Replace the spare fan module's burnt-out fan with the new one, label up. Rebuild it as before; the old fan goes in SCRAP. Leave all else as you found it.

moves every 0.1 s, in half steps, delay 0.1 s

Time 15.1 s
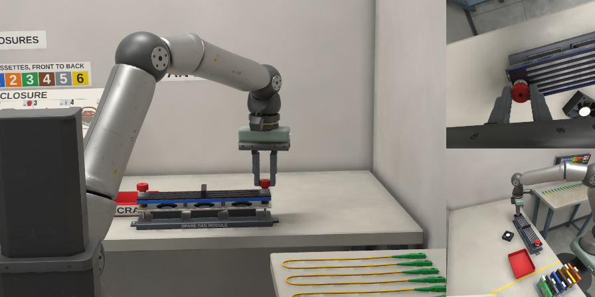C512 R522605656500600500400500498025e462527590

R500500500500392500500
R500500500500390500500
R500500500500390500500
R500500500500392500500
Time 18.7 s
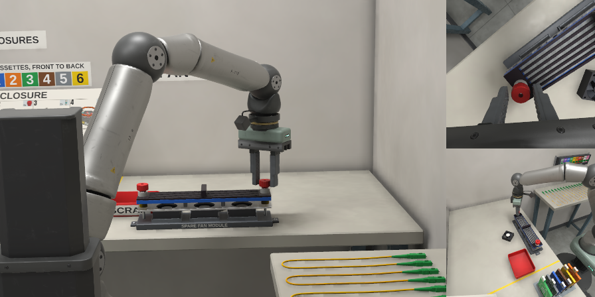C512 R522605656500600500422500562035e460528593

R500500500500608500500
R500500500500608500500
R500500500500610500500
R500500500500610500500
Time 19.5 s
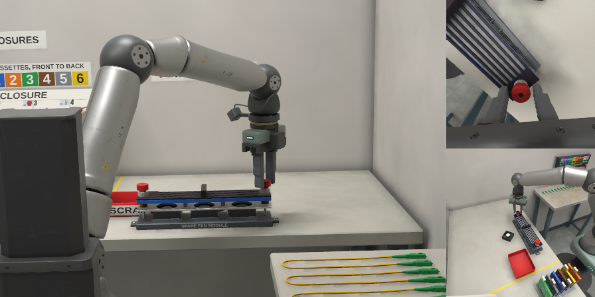C512 R522605656500600500576500565035e452529600

R500500500500608500500
R500502500500608500500
R500500500500610500500
R500500500500610500500
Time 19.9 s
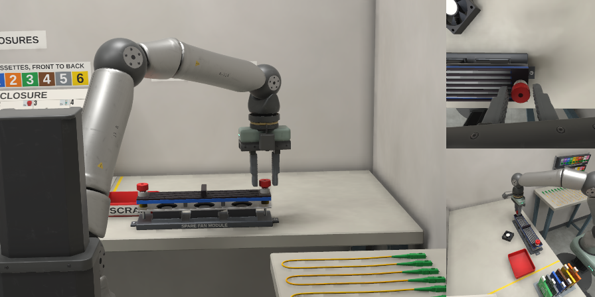C512 R522605655500600500599500487035e449531604

R500500500500606500500e487508515
R500500500500594500500
R500500500500576500500
R499500503500544500500
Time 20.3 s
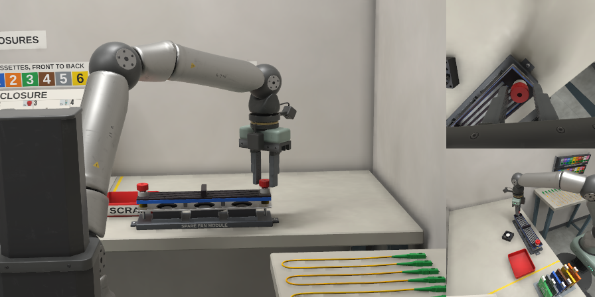C512 R522605656500600500571500430035e447533606

R500500500
hold
R500500500500500500479
hold
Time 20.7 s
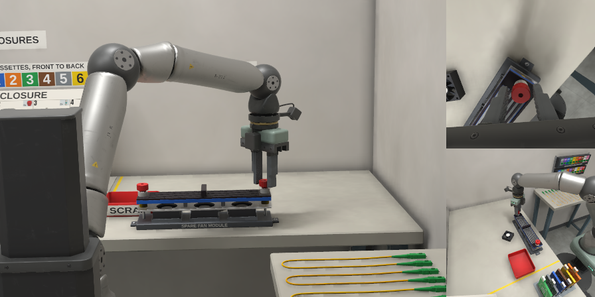C512 R522605656500600500562500421025e446533608

R500500500
hold
R500500500500494500500
R500500500500468500500
R500500500500438500500
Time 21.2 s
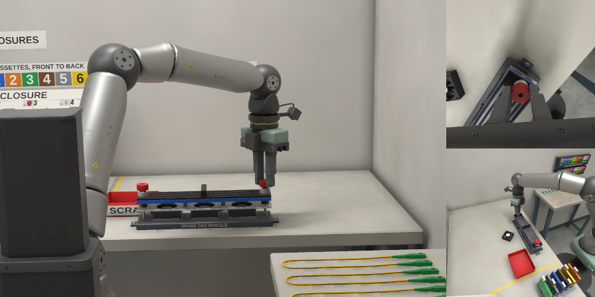C512 R522605656500600500563500422025e446533608

R500500500500412500500
R500500500500398500500
R500500500500392500500
R500500500500390500500
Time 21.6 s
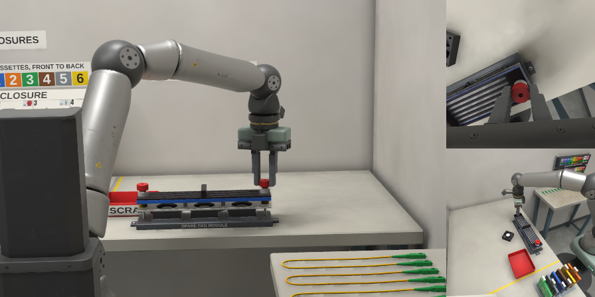C512 R522605656500600500596500473025e449531604

R500500500500390500500
R500500500500392500500
R500500500500392500500
R500500500500390500500
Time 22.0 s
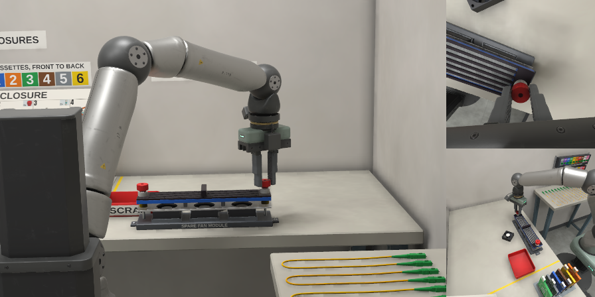C512 R522605656500600500579500561025e453529599

R500500500500392500500
R500500500500392500500
R500500500500390500500
R500500500500390500500
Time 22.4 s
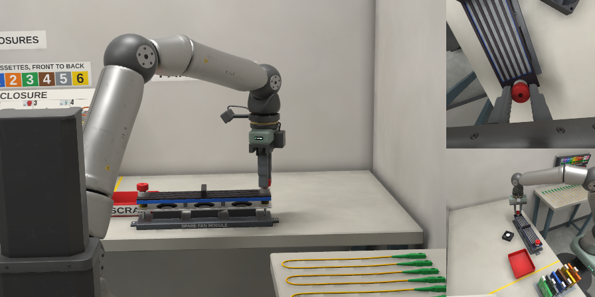C512 R522605656500600500508500600025e457528595

R500500500500392500500
R500500500500392500500
R500500500500390500500
R500500500500390500500
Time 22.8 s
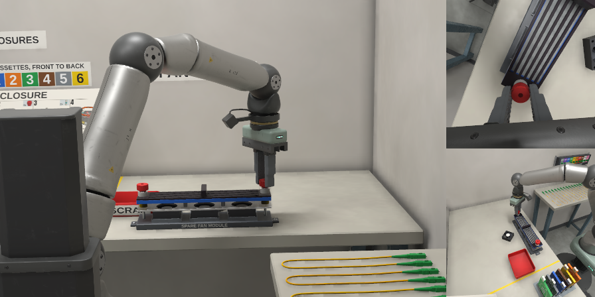C512 R522605656500600500432500573025e460528592

R500500500500390500500
R500500500500390500500
R500500500500392500500
R500500500500392500500
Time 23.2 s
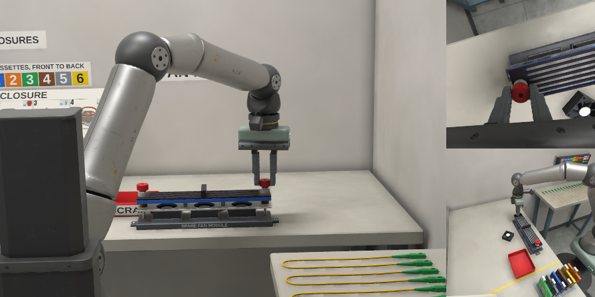C512 R522605656500600500400500509025e462527590

R500500500500390500500
R500500500500390500500
R500500500500392500500
R500500500500392500500
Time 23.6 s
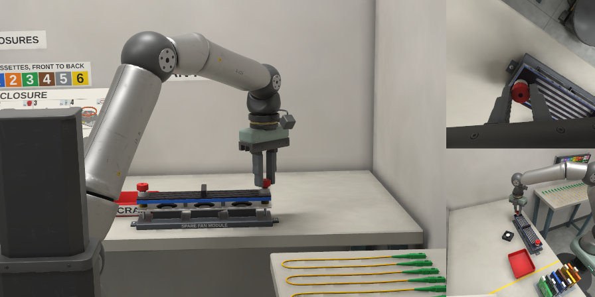C512 R522605656500600500434500425025e466527587

R500500500500390500500
R500500500500390500500
R500500500500390500500
R500500500500394500500
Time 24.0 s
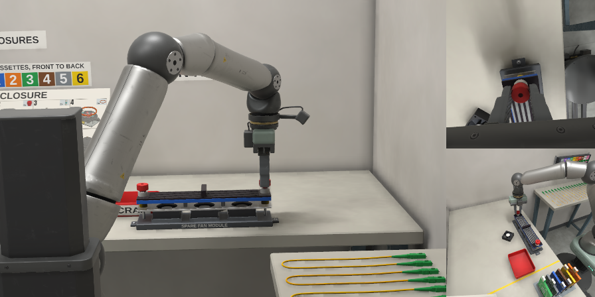C512 R522605656500600500511500401025e469528584

R500500500500406500500
R500500500500424500500
R500500500500456500500
hold
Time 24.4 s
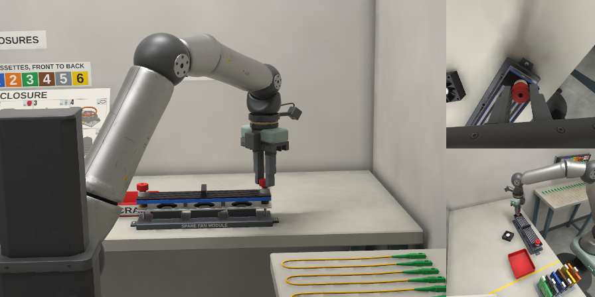C512 R522605656500600500568500427025e471528583

R500500500500498500500
hold
R500500500500500500510
hold
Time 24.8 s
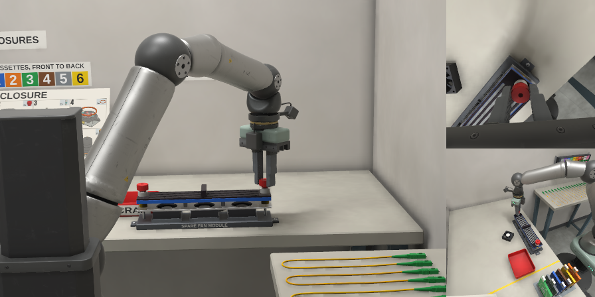C512 R522605656500600500570500429030e471528583

hold
hold
R500500500500506500500
R500500500500532500500
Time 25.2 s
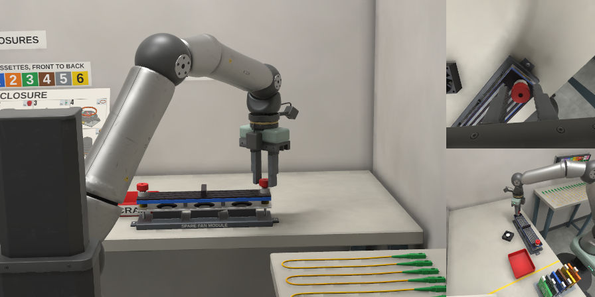C512 R522605656500600500570500428035e471528583

R500500500500562500500
R500500500500586500500
R500500500500602500500
R500500500500608500500
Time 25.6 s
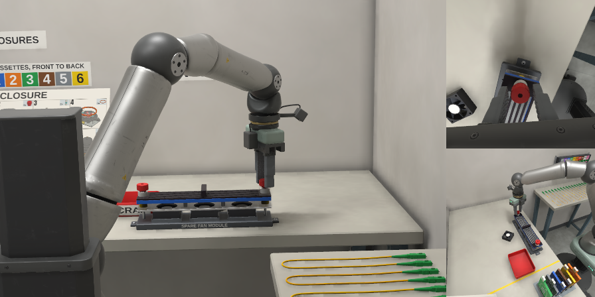C512 R522605656500600500525500403035e469528584

R500500500500608500500
R500500500500608500500
R500500500498608501500
R500500500498610501500
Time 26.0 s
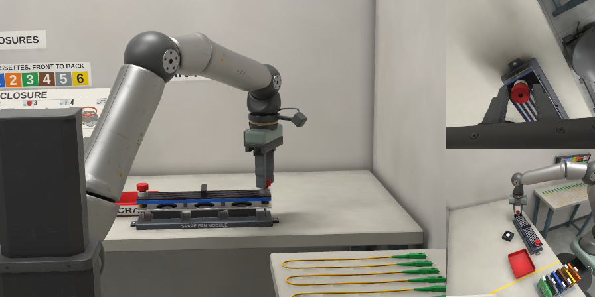C512 R522605656500600500446500416035e466527587

R500500500500610500500
R500500500500610500500
R500500500500608500500
R500500500500608500500
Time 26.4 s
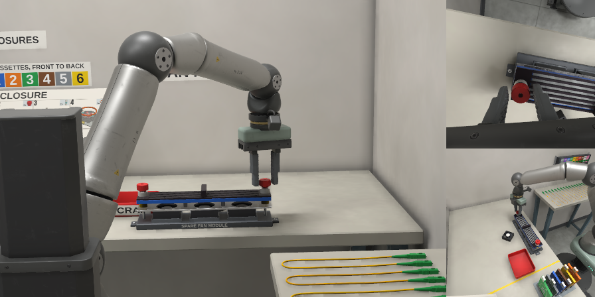C512 R522605656500600500400500494035e462527590

R500500500500610500500
R500500500500610500500
R498500501500608500500
R500500500500608500500
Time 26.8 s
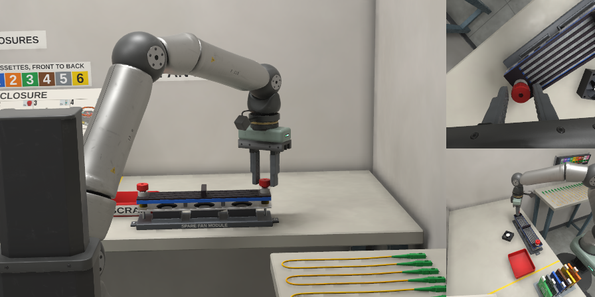C512 R521605656500600500429500570035e459528593

R500500500500608500500
R500500500500610500500
R500500500500610500500
R500500500500608500500
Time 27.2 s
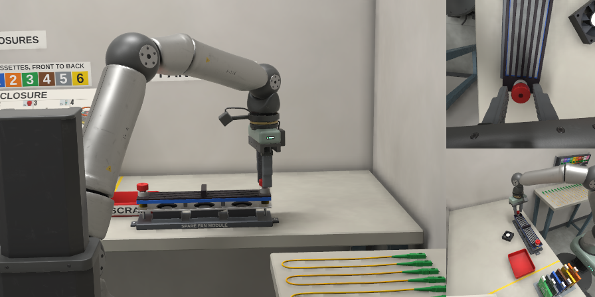C512 R522605656500600500504500600035e456528596

R500500500500608500500
R500502500500610500500
R500500500500610500500
R500498500500608500500
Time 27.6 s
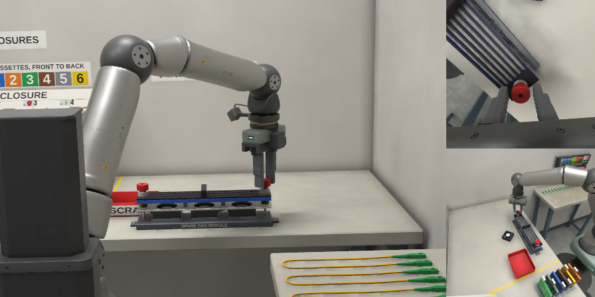C512 R522605656500600500576500565035e453529599

R500500500500608500500
R500502500500610500500
R500500500500608500500
R500500500500608500500
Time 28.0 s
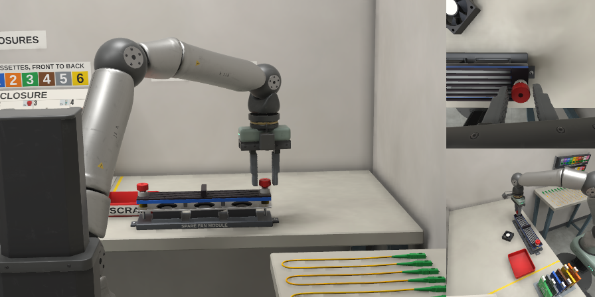C512 R522605656500600500600500498035e450531602

R500500500500606500500
R500500500500596500500
R500500500500578500500
R500500500500544500500
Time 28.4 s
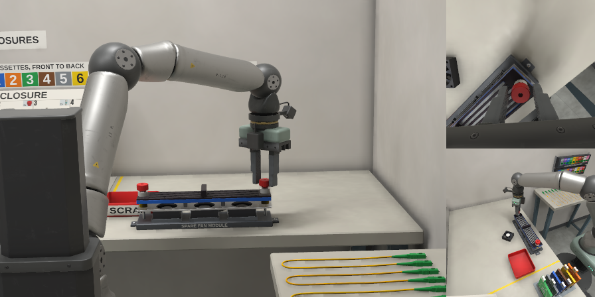C512 R522605656500600500571500430035e447533607

R500500500
hold
R500500500499500498479
hold
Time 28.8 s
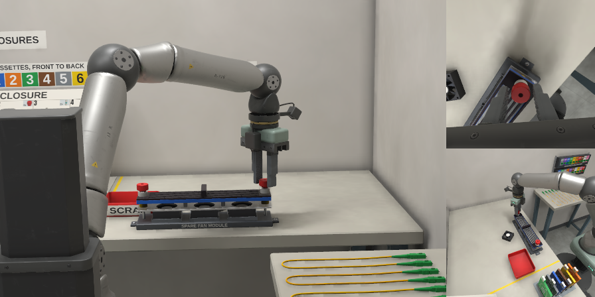C512 R522605656500600500562500421025e446534608

R500500500
hold
R500500500500494500500
R500500500500468500500
R500500500500438500500
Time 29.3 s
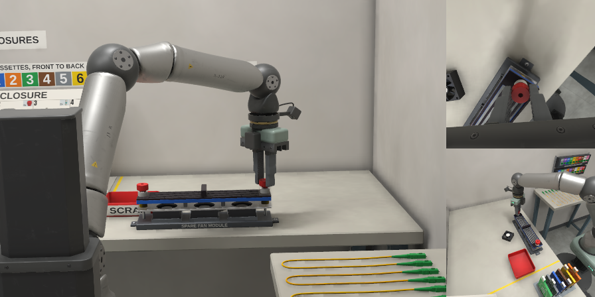C512 R522605656500600500566500424024e446533607

R500500500500412500500
R500500500500398500500
R500500500498392501500
R500500500498390501500
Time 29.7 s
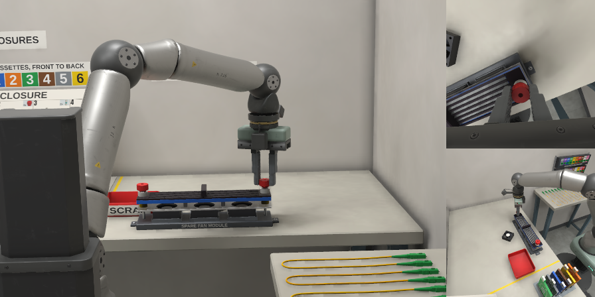C512 R522605656500600500596500473024e448531604

R500500500500390500500
R500498500500392500500
R500498500500392500500
R500498500500390500500
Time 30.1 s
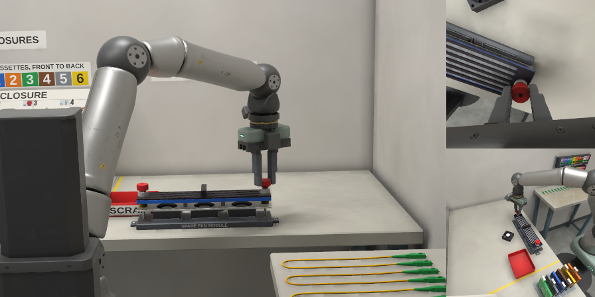C512 R522605656500600500585500553024e452530600

R500498500500392500500
R500498500500392500500
R500498500498390501500
R500498500498390501500
